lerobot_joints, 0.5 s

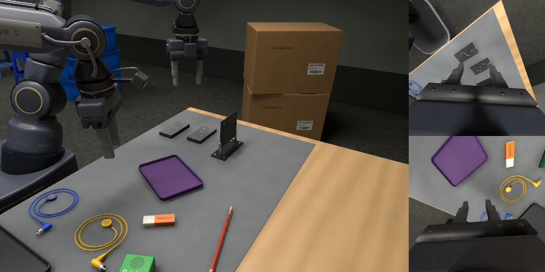R joints -45 50 9 68 -19 75 21, 411 176 919, 3 7 -100, 60 -80 -3, 40. L joints 38 5 -5 83 -10 79 -75, 323 523 955, 4 -7 -100, 55 84 -3, 61. Torso joints 382. Camera 899 -139 1240, -54 70 -48, 79 61 1
{"right_j1.pos": -45.1, "right_j2.pos": 50.4, "right_j3.pos": 9.3, "right_j4.pos": 67.5, "right_j5.pos": -19.1, "right_j6.pos": 75.4, "right_j7.pos": 21.3, "right_grip.pos": 36, "left_j1.pos": 37.9, "left_j2.pos": 5.0, "left_j3.pos": -4.9, "left_j4.pos": 83.3, "left_j5.pos": -10.0, "left_j6.pos": 78.8, "left_j7.pos": -75.4, "left_grip.pos": 56, "t1.pos": 381.9}

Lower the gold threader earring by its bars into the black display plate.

{"right_j1.pos": -52.6, "right_j2.pos": 65.1, "right_j3.pos": 16.6, "right_j4.pos": 52.3, "right_j5.pos": -22.8, "right_j6.pos": 75.9, "right_j7.pos": 0.8, "right_grip.pos": 36, "left_j1.pos": 42.8, "left_j2.pos": 8.4, "left_j3.pos": -5.4, "left_j4.pos": 86.3, "left_j5.pos": -6.3, "left_j6.pos": 74.1, "left_j7.pos": -108.3, "left_grip.pos": 37, "t1.pos": 381.9}
